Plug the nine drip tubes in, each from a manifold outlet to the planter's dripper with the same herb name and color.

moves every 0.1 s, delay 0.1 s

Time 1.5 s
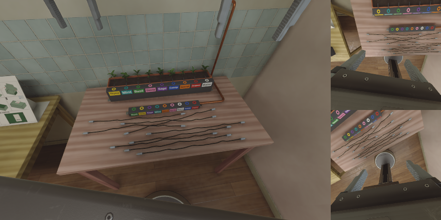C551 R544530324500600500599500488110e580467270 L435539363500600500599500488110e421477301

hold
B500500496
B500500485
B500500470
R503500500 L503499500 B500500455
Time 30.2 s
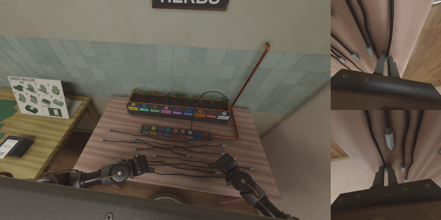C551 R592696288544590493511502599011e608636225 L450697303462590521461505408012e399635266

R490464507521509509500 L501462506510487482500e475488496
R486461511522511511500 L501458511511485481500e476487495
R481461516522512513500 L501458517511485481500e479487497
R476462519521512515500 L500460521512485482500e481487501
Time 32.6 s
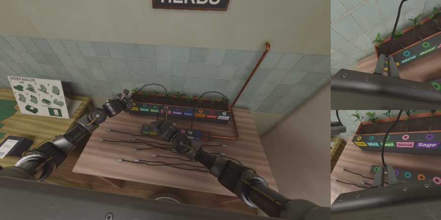C551 R486666361471565570595510530011e565633277 L443656398520555581574546450012e391621288

R490523505513483500500 L498512509493505475500
R496519501511484500500 L499509504494504479500
R500514499509486500500 L500506501495503484500
R501511499506490500500 L500506499496503488500
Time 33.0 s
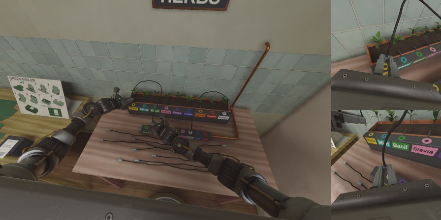C551 R480676365452551572584504553011e566632278 L442661404546550574581512442012e392619293

R501509499503494499500 L500506499498501493500
R500508500 L500507500499500498500
R500505500
hold
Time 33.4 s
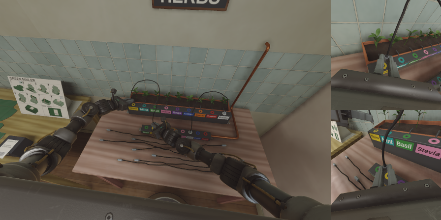C551 R480680365446547569579500562011e567631279 L442664404553547571580500440012e394619294

hold
hold
hold
hold
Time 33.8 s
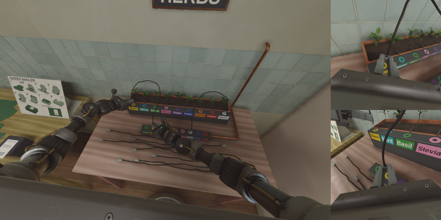C551 R480680365446547569579500562011e567631279 L442664404553547571580500440012e394619294

hold
hold
hold
R501507499 L501507500
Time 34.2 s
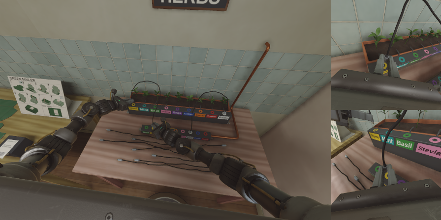C551 R480680365446547569579500562011e567632279 L442664404553547571580500440012e394619294

R500514499501501501500 L501514500500501500500
R500514499 L501514500
R500510500 L500510500
R500507500500500499500 L500507499
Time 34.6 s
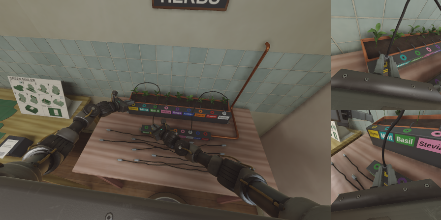C551 R480684364446546570579500561011e565632278 L442668404553547570580500439012e395619295

R500506499 L500506499499500500500
R501506500499500499500 L500507499
R501508500498500499500 L500509500498500501500
R502510500 L499512500
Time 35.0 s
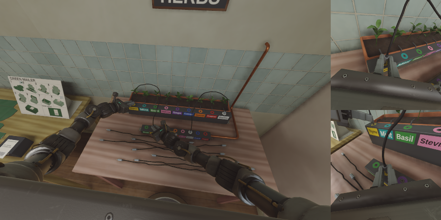C551 R480687365446546570579500561011e563632278 L442671404554547570580500439012e397620296

R502513501497500498500 L498515500497500501500
R502514501 L498517500496500502500
R502516501497500497500 L498519500
R503518501 L497521500495499503500
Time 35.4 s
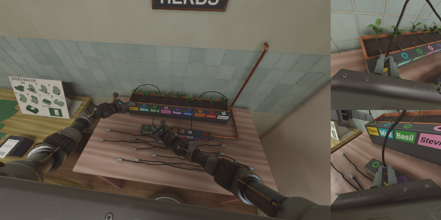C551 R479688366446546570579500561011e561632280 L442671406554546570579500439012e397619299

R503520501495500496500 L497523500
R503521502 L497525499
R503519502 L497524499494500503500
R503520502 L497524499
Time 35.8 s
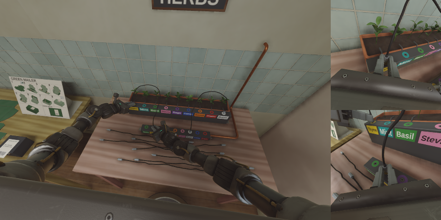C551 R479689367446546570579500561011e560632281 L442673406553546571580500440012e398620300

R503521502 L496525499
hold
hold
R503516501496501497500 L497519499495500502500
R502511501497501498500 L498513499497500502500
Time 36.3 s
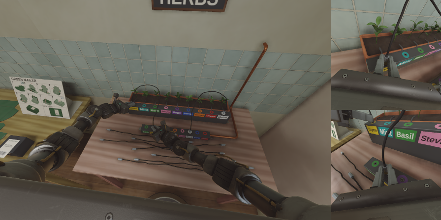C551 R479689367446546570579500561011e559632282 L441673407553547571580500440012e398619301

R502506500499500499500 L499507499498500501500
R501502500500500500500 L500502499500500500500
R501500500 L500500499
R501499500500500500500 L500498499500500500500
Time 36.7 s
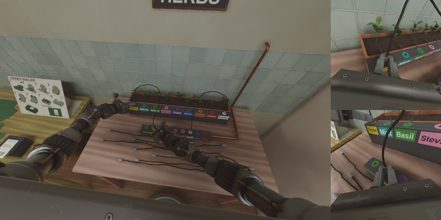C551 R480688364446546571579500561011e562633277 L442672404554546571580500440012e397620296

hold
hold
R501499499501501500517 L500498499500500500517
hold
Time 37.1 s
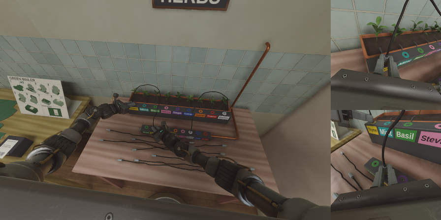C551 R480688364446546570579500561011e563633277 L442672404554546571580500440012e397620295

hold
R500500499
L500500500501500500500
R500497498501499498500 L500494499502500503500
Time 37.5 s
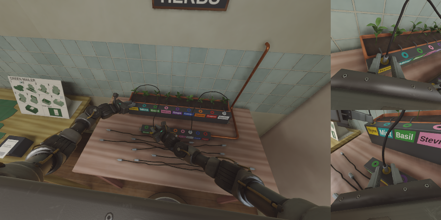C551 R480688364446545571580499560028e562633277 L442672404554546571580500440029e397620296

R502492495502499496500 L499484497504500507500
R504485491503499493500e516500500 L498471494508500512500
R507479487505499489500 L497461490511500516500
R511475483505498486500 L497456486511500520500
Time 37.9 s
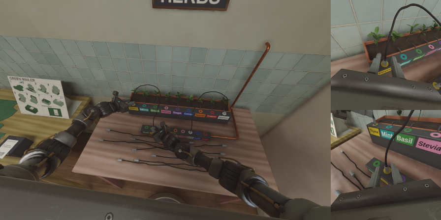C551 R481683361449547572578491561028e566633276 L442663402547547575579516440029e393620291

R514474479504497484500 L497454482511500523500
R520474476504496482500 L497456478511500525500
R525476473503496480500 L497461474509499526500
R532478470501495479500e533490505 L496467468507499526500
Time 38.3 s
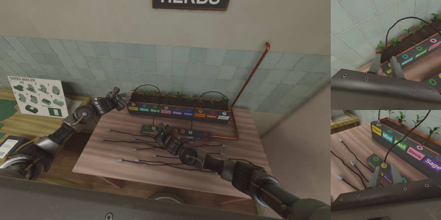C551 R489672352459554573570467564028e578632276 L440644393530548582567551446029e382617284

R537481467499495478500e535487507 L496475462504500526500
R544486465497494477500e536486506 L496486458500500525500
R548490463496493476500e536485503 L496495455498500524500
R550495464494493477500e534489494 L497505454495500523500
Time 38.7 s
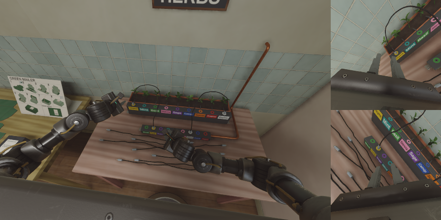C551 R506664337473567569550449570028e593627278 L438634376510553584542575448029e375613280

R550499465493494478500e529498481 L497513454492501520500e492493497
R550503467492494479500e523507468 L497520455490501518500e487480510
R547507468491495481500e519511462 L497525457489501516500e491483511
R549511468490495481500 L496533455486502515500e501503497
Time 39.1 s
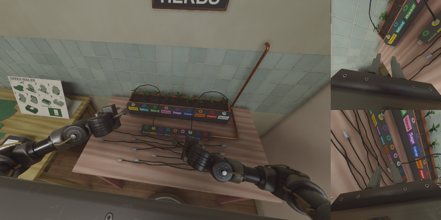C551 R527664322490580559525445579028e606626271 L437640356494563577519577439029e370609279

R553514468489494480500 L497540451483503515500e509519485
R553518468488494480500 L497544451481503515500e513525481
R552521469487495480500 L497546453480504515500e516526479
R549524472486496481500 L497548456478505514500
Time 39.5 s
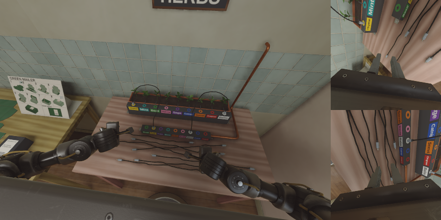C551 R549670308509589545503454589028e614628255 L435657336482578560500561421029e372613275

R545526475485497482500 L496549460477505513500
R539527478484499483500 L496548463476505512500
R531527482485500485500 L496544469476505511500
R523526487486501488500 L497538476478505510500
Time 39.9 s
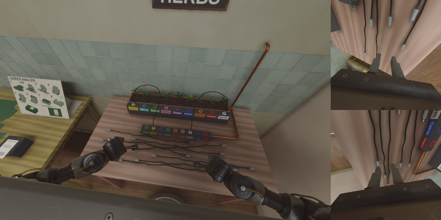C551 R568681298531591525490476597028e618629246 L434678319470590532485528405029e382626264

R517522491488503490500 L497530484481504508500
R510518495490503493500 L498522490484503506500
R505514498492503495500 L498516494488502505500
R502510498494502496500 L498510497492501503500
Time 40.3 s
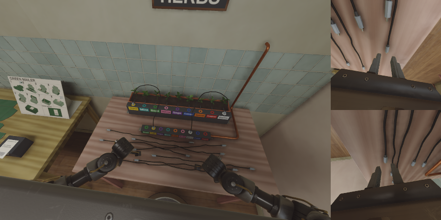C551 R574691294544589509491495599028e612633244 L432690312461592509478500402029e394635257

R500506499496501498500 L498505498495501502500
L500502499497501501500
L500501500
L500500500
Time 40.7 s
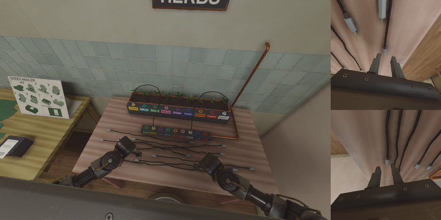C551 R574693294546589503493500600028e609635244 L432692312459591503477492403029e398637257

hold
R500500500
R501502502 L500502501500500502500
R502505504500499499500 L500505502501500504500
R501506504 L500507503501500505500
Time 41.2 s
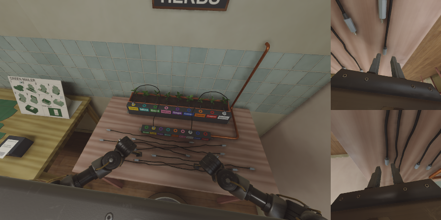C551 R575693295546588504493500600028e609635244 L432693312457590503477492403029e399637258

R501506503500499500500 L500507504501500504500
R500508502 L501508502500500502500
R500510500 L501509500
R500509499 L500509499
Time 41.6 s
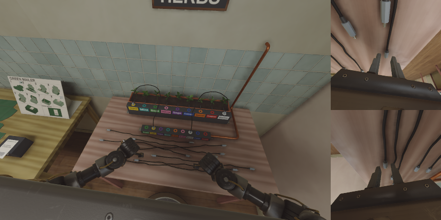C551 R575697296547588504491500600028e608635244 L432696313453588503477491403029e399636261

R500507499 L500508500
R500505500 L500505500
R500504500 L500503500
hold
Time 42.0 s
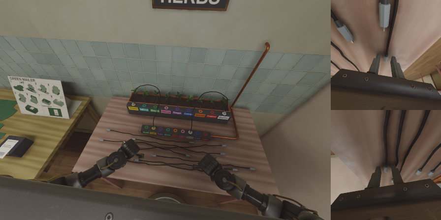C551 R575700296547588504491500600028e607636244 L432699313453588503477491403029e400637261

L500501500500500500472
hold
hold
hold
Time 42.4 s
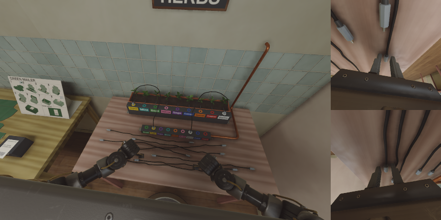C551 R575700296547588504491500600028e606636244 L432699313453588504477492403017e400637261

hold
hold
R500501500500500500472
hold
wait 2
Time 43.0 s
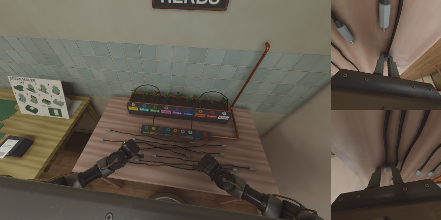C551 R575700296547588504491500600028e606636244 L432699313453588504477492403012e400637261

hold
hold
hold
hold
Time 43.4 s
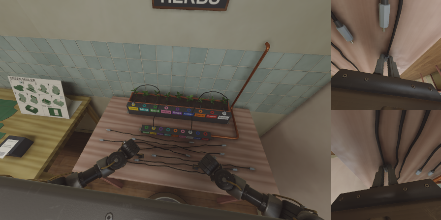C551 R575700296547588504491500600012e606636244 L432699313453588504477492403012e400637261

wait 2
R500495500503501502500 L501495500503498498500
R499487501506503505500 L503488500506495494500
R497477502509506509500e516493492 L505479501509492491500
R496470503512507512500 L507473501512489488500
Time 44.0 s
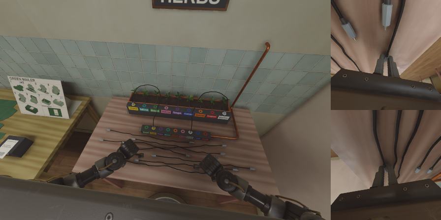C551 R575697296544590507494495600012e609635243 L433697313456590506480497402012e399637259

R495464505514509513500 L510469502514487485500
R493461508515510514500 L511467503515486484500
R491461512516510515500 L513466505515485483500e487495491
R490460515516511515500 L515465507514484482500e491496493
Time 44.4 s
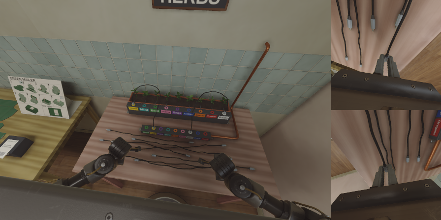C551 R572682298528594521509476597012e616631239 L437684314473595518500519402012e393635254

R489461518515511514500 L516466509513484482500
R487461522515511514500 L518467511513484482500
R485462526516511514500 L521467513512484482500
R483464529515511513500 L523468514511484482500
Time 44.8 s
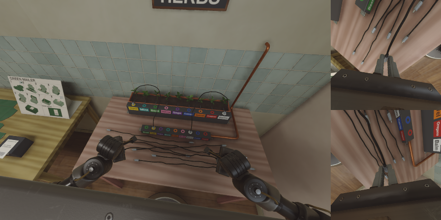C551 R567665306512591539532459586012e620629239 L444669317493594534531534411012e390634252

R481464535515512513500e496498525 L526469517510482482500
R478466540515512513500e493498531 L528471521509482481500
R476469545514511512500e488499536 L530474523508483481500
R474472548513511512500 L532476524507483482500
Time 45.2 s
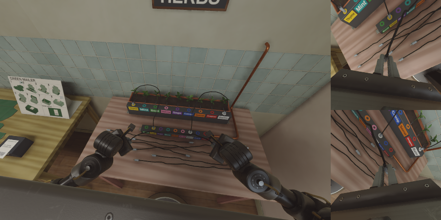C551 R559649320504582558554450567012e618628249 L455655325507588548562534429012e395635255

R472476551513510511500 L532481526505483483500
R471481554512510510500 L533486527504484484500
R472487555510509509500 L533491528503486486500
R472492555509508509500 L532496529503488487500
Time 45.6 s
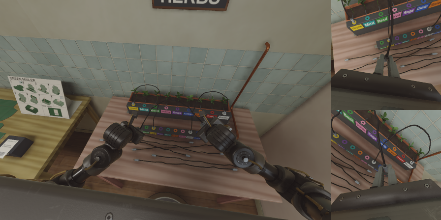C551 R547639343502570572572449547012e611625269 L468647336515580558584520450012e404638265

R472498554508506509500 L530502528503490489500
R473503554508505510500 L529507527503492490500
R473511553507504511500 L528514527504495491500
R475516553506503512500 L526522526505498491500
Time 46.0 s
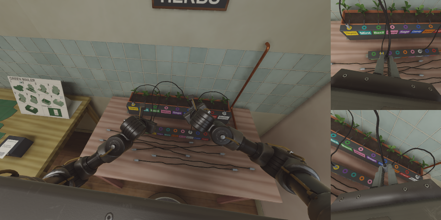C551 R535637366501561580583455533012e602618286 L482647349518575564593507465012e411636276

R477525548505502515500 L521531525507503492500
R480530543505501517500 L518538520509507493500e506508482
R486533531504499517500 L510539515511511494500e491502487
R491534521502498517500 L504540510512514494500e484500488
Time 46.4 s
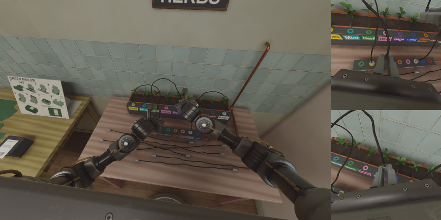C551 R524647388492554584592472527012e587621290 L492659360528565570593499463012e416638275

R495531511501498516500 L499536505510514494500e482498491
R498525505500498513500 L498529501509513495500e484497496
R501520501500498510500 L497522500507510497500
R501514500500499507500 L497517499505508498500
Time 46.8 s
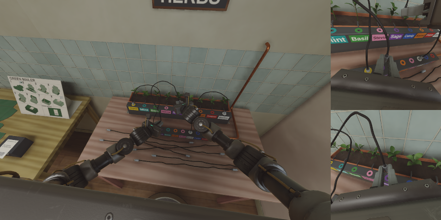C551 R521659394477548585595493529012e582624287 L493674363547551572584499446012e410638272

R501511499500500504500 L497511500503504499500
R500508500 L499508500
R501505500 L500505499
hold
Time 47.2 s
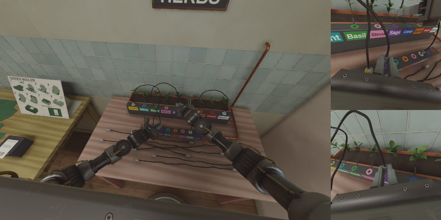C551 R521664395473547584595500530012e580626285 L492679363553547571580500440012e408637272

hold
hold
hold
hold
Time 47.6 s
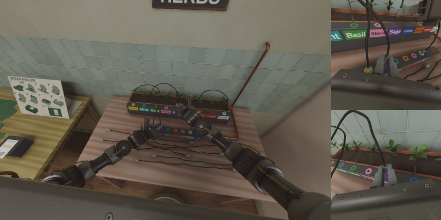C551 R521664395473547584595500530012e580626285 L492680363553547571580500440012e408637271

R499507499500499500500 L500507500
R498514499 L501514499500501500500
R499514499 L501514499
R500509500 L500510500
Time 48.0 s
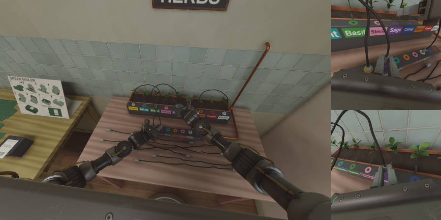C551 R521667394473547584595500531012e579626285 L492683363553547571580500440012e409638271

R500507500 L500507500500500501500
R500506499499500500500 L500506500
R500507499 L500506500499500501500
R501509500498500499500 L499508500
